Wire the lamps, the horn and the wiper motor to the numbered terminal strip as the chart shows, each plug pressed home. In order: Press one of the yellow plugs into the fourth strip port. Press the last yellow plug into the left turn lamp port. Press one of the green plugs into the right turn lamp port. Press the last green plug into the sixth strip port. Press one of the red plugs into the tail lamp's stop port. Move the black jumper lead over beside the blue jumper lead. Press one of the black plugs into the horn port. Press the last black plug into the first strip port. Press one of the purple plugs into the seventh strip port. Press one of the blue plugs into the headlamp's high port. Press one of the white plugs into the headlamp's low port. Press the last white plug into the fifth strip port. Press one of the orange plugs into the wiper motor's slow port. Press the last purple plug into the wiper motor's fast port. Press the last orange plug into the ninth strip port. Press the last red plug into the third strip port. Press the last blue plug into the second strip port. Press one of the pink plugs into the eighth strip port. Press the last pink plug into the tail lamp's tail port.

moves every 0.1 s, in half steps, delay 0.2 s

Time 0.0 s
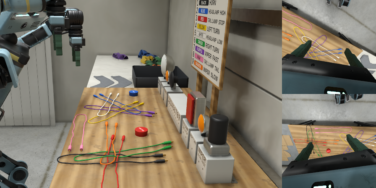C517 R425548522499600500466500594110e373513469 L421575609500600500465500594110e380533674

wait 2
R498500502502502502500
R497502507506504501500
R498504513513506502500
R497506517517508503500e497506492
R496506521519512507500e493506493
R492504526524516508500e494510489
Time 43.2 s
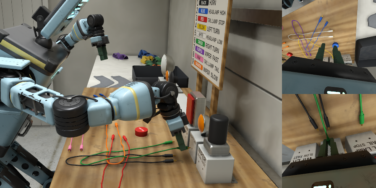C517 R540623485534594503490500600010e454578445 L449579663523597489543500590026e381566706

R512500501
hold
hold
hold
hold
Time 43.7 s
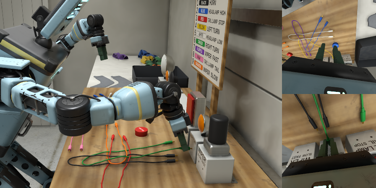C517 R542623485533594503491500600010e456578447 L449579663523597489543500590026e381566706

R512498501
R520500502
R526500502
R528500502
R524498502
hold
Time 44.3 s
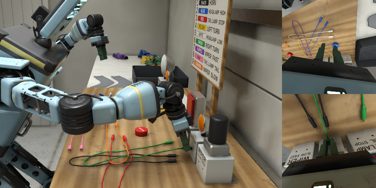C517 R544623485532595502491500600010e457578449 L448579663523597489543500590026e381566706

hold
R522498500
R524498502
R524496502
hold
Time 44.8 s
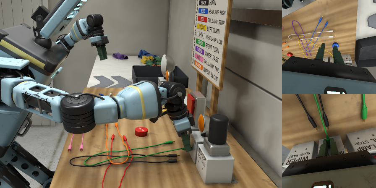C517 R545623485531595503491500600010e458578451 L448579663523597489543500590026e381566706

R520496502
hold
hold
R522496502
R524496502
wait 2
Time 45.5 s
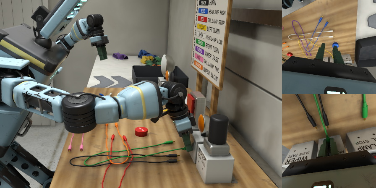C517 R545623485531595502491500600010e459578452 L448579663523597489543500590026e381566706

hold
R510496501
R498498500
R496496500
R496496500
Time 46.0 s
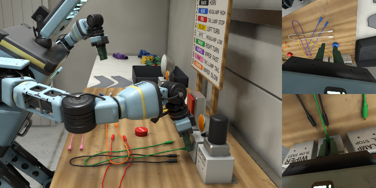C517 R546624485532595502491500600010e459578451 L449579663523597489543500590026e381566706

hold
hold
R496496502500500500510
R496496500500500500509
R496496500
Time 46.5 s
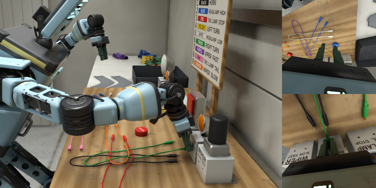C517 R545624485534594503491500600012e457578449 L449579663523597489543500590026e381566706

hold
hold
R500494500
R496482502
R491466507502498500500e498480496
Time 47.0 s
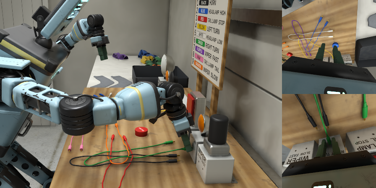C517 R545623485534594503491500600019e457578449 L449579663523597489543500590026e381566706

R489454513502494500507
R479446528500490500500
R470448548500484500500
R462466567500478500500
R459488579500474500500
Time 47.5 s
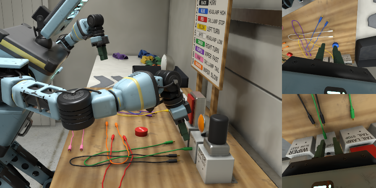C517 R541612490534594505485500599026e457574448 L449579663523597489543500590026e381566706

R461514575500474500500e505502507
R466528565500478500500
R476528546500484500500
R483524529500490500500
R493514513
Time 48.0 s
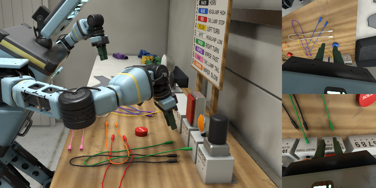C517 R531613508532594512465500594026e457574449 L449579663523597489543500590026e381566706

R498506504500498500500
hold
hold
R502512500
R502528500500500502500
